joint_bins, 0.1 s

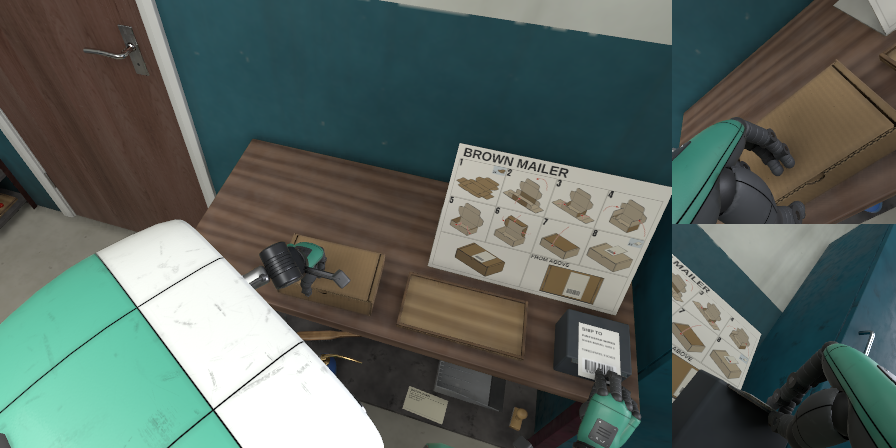R joints 8 68 -62 81 -85 -75 162, 442 -484 862, 90 -21 -37, 37 -8 93, 0, tips 15 37 124, 23 49 125, 7 49 125, -10 41 58, -21 40 53. L joints 21 27 -40 113 8 -84 48, 455 102 869, -5 -1 -100, -100 -6 5, 33, tips 14 -23 124, 24 -71 125, 7 -71 125, -10 -39 65, -21 -38 59. Torso joints 324. Base. Camera -12 -122 1737, 57 21 -79, 33 -94 -1

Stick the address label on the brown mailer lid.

128 128 128 128 128 128 128 0 128 128 128 128 128 128 128 128 128 128 128 128 128 129 127 128 128 128 128 128 128 128 89 128 128 128 128 128 128 128 128 128 128 127 129 128 128 128 128 128 128 128
